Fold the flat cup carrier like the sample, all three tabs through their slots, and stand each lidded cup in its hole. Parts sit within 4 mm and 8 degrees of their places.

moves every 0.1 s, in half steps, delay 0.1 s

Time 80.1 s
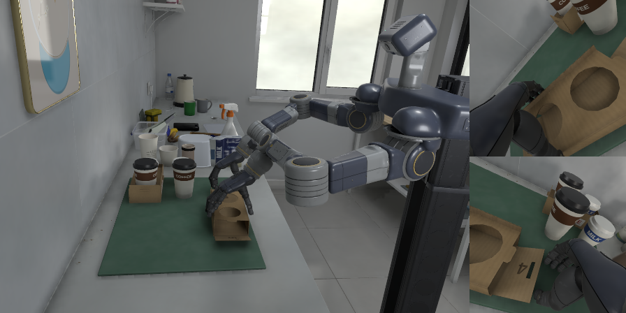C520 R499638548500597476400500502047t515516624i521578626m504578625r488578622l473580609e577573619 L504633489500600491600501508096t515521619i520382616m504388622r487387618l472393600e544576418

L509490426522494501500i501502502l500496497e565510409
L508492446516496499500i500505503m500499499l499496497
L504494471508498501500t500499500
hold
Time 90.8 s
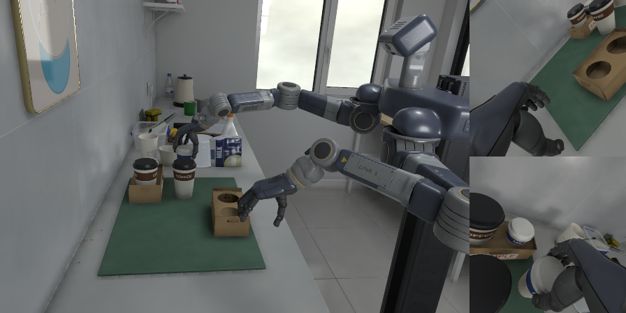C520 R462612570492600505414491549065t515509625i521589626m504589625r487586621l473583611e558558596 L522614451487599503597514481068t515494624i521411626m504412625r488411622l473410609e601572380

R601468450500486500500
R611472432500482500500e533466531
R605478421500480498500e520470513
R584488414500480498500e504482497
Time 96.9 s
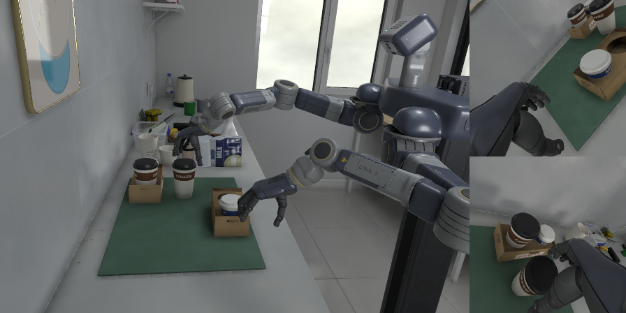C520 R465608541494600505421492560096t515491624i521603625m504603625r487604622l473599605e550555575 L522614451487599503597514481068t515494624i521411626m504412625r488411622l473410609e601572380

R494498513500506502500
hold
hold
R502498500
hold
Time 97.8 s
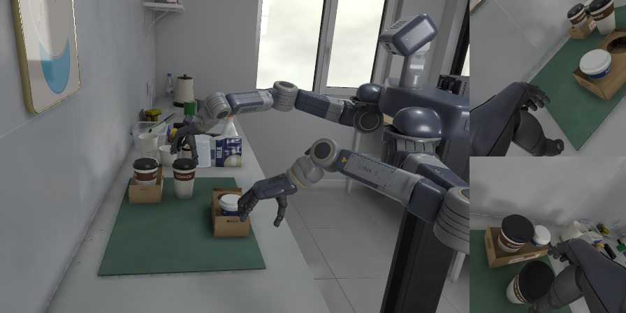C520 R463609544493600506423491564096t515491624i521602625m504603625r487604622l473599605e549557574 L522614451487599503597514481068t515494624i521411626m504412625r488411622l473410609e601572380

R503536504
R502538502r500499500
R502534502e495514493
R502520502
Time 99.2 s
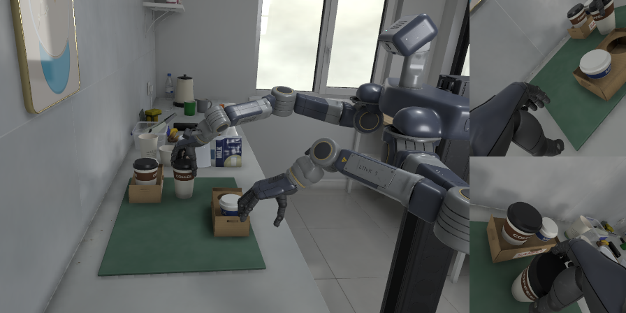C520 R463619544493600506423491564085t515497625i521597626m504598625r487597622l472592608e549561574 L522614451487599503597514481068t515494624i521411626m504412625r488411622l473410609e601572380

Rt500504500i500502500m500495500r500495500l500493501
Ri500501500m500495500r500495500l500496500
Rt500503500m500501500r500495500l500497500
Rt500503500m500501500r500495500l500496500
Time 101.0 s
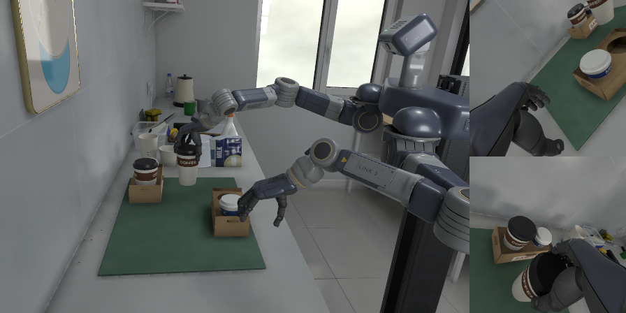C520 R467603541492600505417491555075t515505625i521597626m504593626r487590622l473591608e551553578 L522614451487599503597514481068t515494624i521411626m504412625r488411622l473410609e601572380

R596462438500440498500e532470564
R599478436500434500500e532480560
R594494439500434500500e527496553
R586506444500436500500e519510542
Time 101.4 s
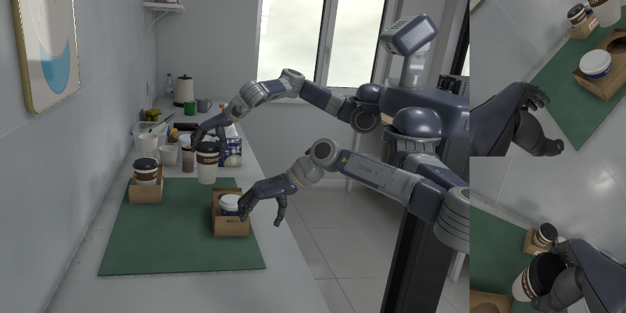C520 R489597526491600501401490508075t515505625i521597626m504593626r487590622l473592608e559546593 L522614451487599503597514481068t515494624i521411626m504412625r488411622l473410609e601572380

R577512449500444498500e516512536
R559514462498462498500
R537512476498482498500
R522510486
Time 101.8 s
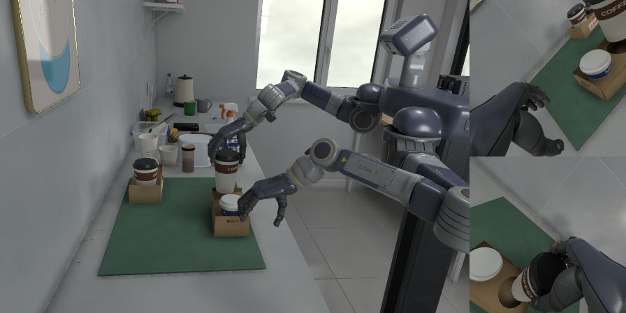C520 R501600517491600498403491479075t515505625i521597626m504593626r487590622l473592608e561549598 L522614451487599503597514481068t515494624i521411626m504412625r488411622l473410609e601572380

R513508492
R508504497
hold
hold
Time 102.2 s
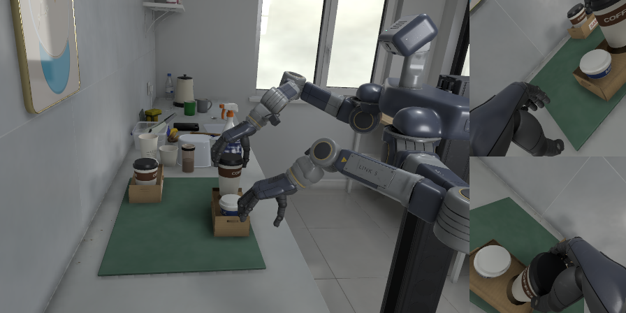C520 R503602516492600498403491478075t515505625i521597626m504593626r487590622l473592608e560549597 L522614451487599503597514481068t515494624i521411626m504412625r488411622l473410609e601572380

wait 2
R502500502
R502506502500500502500
R504512501
R504516501
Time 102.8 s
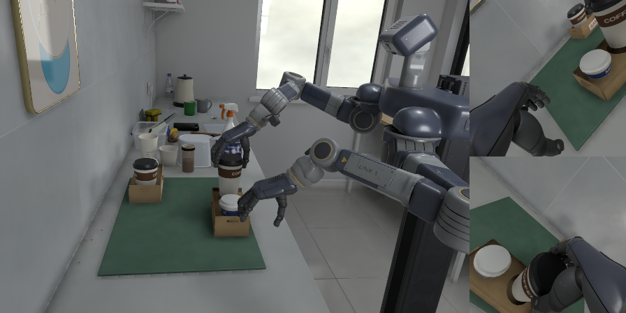C520 R503603516491600498403491479075t515505625i521597626m504593626r487590622l473592608e560550597 L522614451487599503597514481068t515494624i521411626m504412625r488411622l473410609e601572380

R502526502e496512499
R502536502e496514499
R502540502e494520499
R502540502e494522499
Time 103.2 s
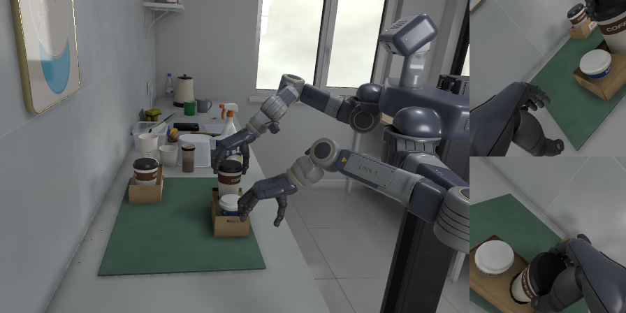C520 R503609516491600498403491479075t515505625i521597626m504593626r487590622l473592608e559552597 L522614451487599503597514481068t515494624i521411626m504412625r488411622l473410609e601572380

R502532502e496518501
R504524501e495516497
R504512499e498508500
R504508499e497504496
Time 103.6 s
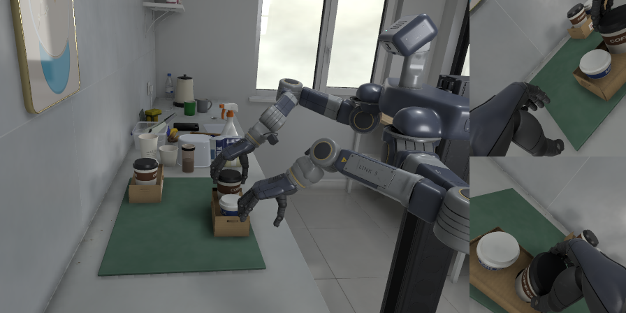C520 R503617516491600498403491479075t515505625i521597626m504593626r487590622l473592608e558557597 L522614451487599503597514481068t515494624i521411626m504412625r488411622l473410609e601572380

R502502502
hold
hold
hold
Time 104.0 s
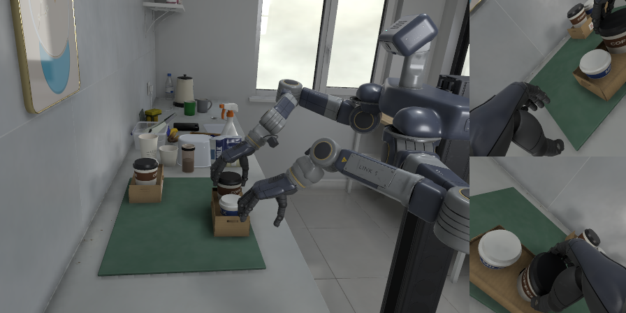C520 R503618516491600498403491478075t515505625i521597626m504593626r487590622l473592608e558557597 L522614451487599503597514481068t515494624i521411626m504412625r488411622l473410609e601572380

hold
R502500502t500511500i499495501m501495500r501500500l500501500
R502502502t500504500i500498500m500498500r501500500
Rt500499500i500501500m500501500r500501500
Rt500498500i500502500m500502500r499502500l500502499
Rt500497500i500503500m500503500r499504500l500503499
R502498502t500496500i500503499m500504500r500505500l500504498
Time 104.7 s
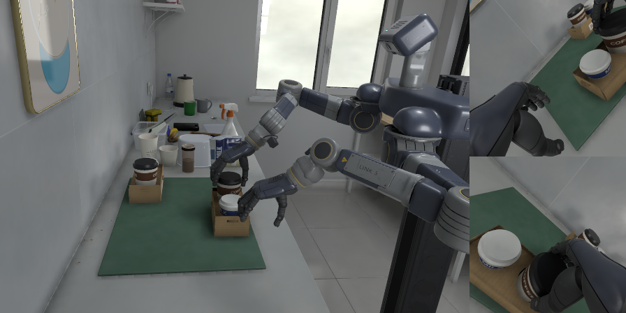C520 R503618516491600498403491478079t515503625i521599626m504595626r487591622l472593608e558557597 L522614451487599503597514481068t515494624i521411626m504412625r488411622l473410609e601572380

R502486502t500490500i500505499m500508500r500510500l500509496
R502468502t500491500i500505499
R502452502t500494499r500506500
R504444501t500498499i500499500e509468503
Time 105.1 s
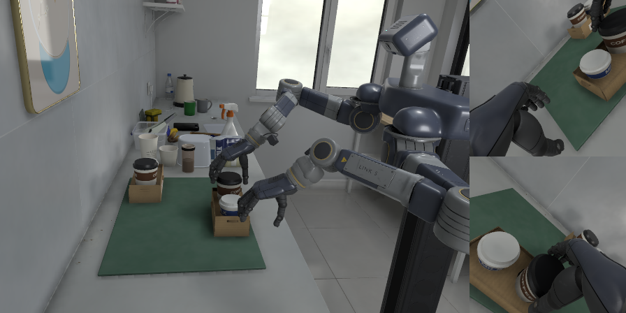C520 R503614516491600498403491478096t515492624i521606624m504603626r487602622l473601604e559555597 L522614451487599503597514481068t515494624i521411626m504412625r488411622l473410609e601572380

R509448505i500498501
R516456510
R536462523t500499500
R558466535
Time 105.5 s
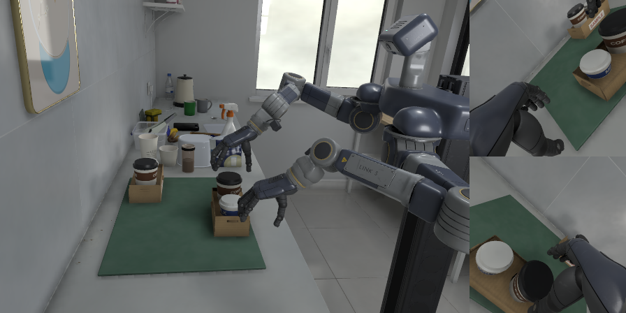C520 R505604517491600498403491479096t515491624i521603625m504603626r487604622l472602604e562549600 L522614451487599503597514481068t515494624i521411626m504412625r488411622l473410609e601572380

R574470545e543492552
R578474548e543510554
R565482540e532528546
R547488527e519530529
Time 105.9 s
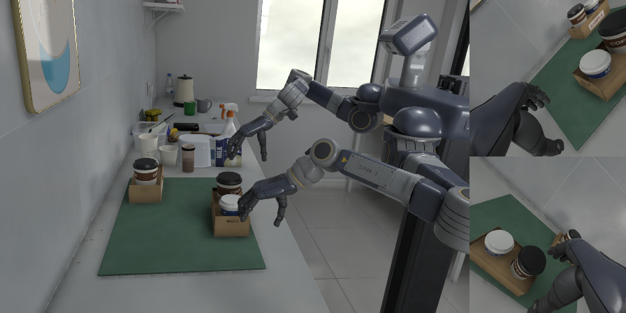C520 R518598525490600498403490479096t515490624i521603625m504603626r487604622l472602604e569548609 L522614451487599503597514481068t515494624i521411626m504412625r488411622l473410609e601572380

R525494514e508522515
hold
hold
hold
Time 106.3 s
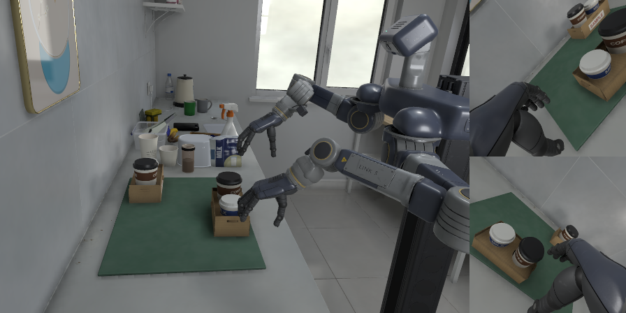C520 R524597529491600498403491479096t515491624i521603625m504603626r487604622l472602604e572553613 L522614451487599503597514481068t515494624i521411626m504412625r488411622l473410609e601572380

hold
hold
hold
hold
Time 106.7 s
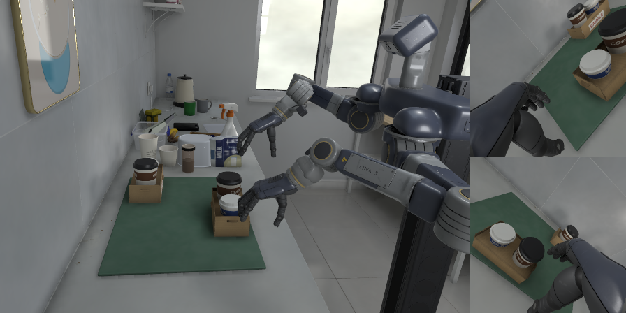C520 R524597529491600498403491479096t515491624i521603625m504603626r487604622l472602604e572553613 L522614451487599503597514481068t515494624i521411626m504412625r488411622l473410609e601572380

hold
hold
hold
hold
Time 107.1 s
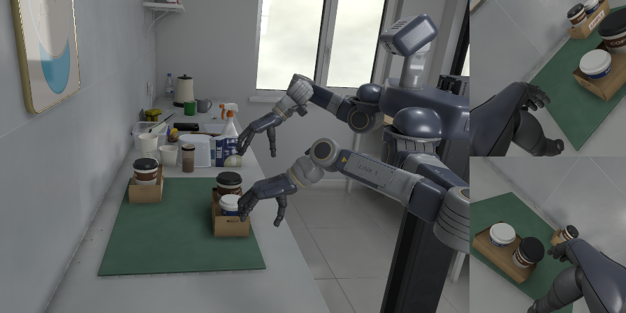C520 R524597529491600498403491479096t515491624i521603625m504603626r487604622l472602604e572553613 L522614451487599503597514481068t515494624i521411626m504412625r488411622l473410609e601572380

done
